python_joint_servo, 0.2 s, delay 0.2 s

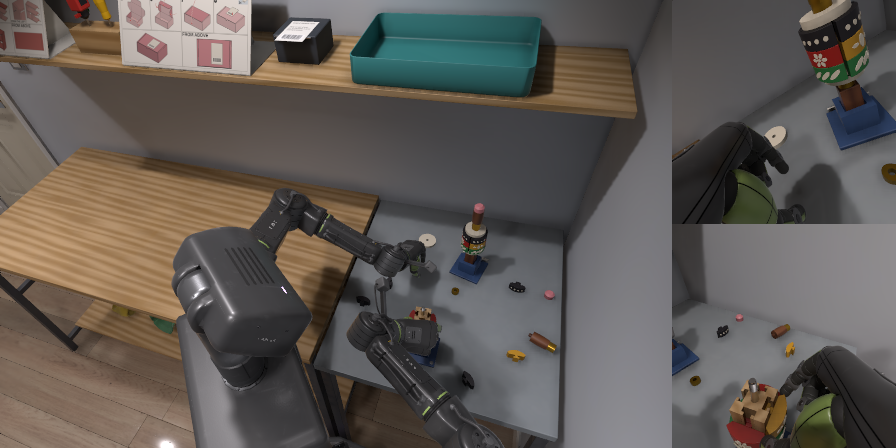R joints 59 -2 -93 105 11 -106 144, 406 136 925, 33 45 -83, 81 -59 1, 28, tips 15 15 124, 15 74 126, 7 44 72, -10 40 64, -22 39 58. L joints 59 58 -91 99 16 -67 116, 531 362 831, 25 0 -97, -70 -70 -17, 21, tips 15 -21 124, 15 -72 125, 7 -43 74, -10 -40 66, -21 -39 60. Torso joints 463. Base. Camera 98 -343 1889, 19 67 -72, 92 -37 -11
right.servo_j([1.036, -0.036, -1.627, 1.830, 0.188, -1.846, 2.509])
right.gripper.move(0.028)
right.move_thumb(0.015, 0.015, 0.124)
right.move_index(0.015, 0.074, 0.126)
right.move_middle(0.007, 0.044, 0.072)
right.move_ring(-0.010, 0.040, 0.064)
right.move_little(-0.022, 0.039, 0.058)
left.servo_j([1.034, 1.005, -1.591, 1.725, 0.271, -1.175, 2.018])
left.gripper.move(0.021)
left.move_thumb(0.015, -0.021, 0.124)
left.move_index(0.015, -0.072, 0.125)
left.move_middle(0.007, -0.043, 0.074)
left.move_ring(-0.010, -0.040, 0.066)
left.move_little(-0.021, -0.039, 0.060)
torso.move(0.463)
base.move(0.000, 0.000, 0.000)

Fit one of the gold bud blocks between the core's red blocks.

right.servo_j([1.039, -0.034, -1.620, 1.836, 0.195, -1.847, 2.504])
right.gripper.move(0.033)
right.move_thumb(0.015, 0.011, 0.124)
right.move_index(0.015, 0.078, 0.126)
right.move_middle(0.006, 0.044, 0.072)
right.move_little(-0.021, 0.039, 0.058)
left.gripper.move(0.039)
left.move_thumb(0.015, -0.009, 0.124)
left.move_index(0.015, -0.084, 0.125)
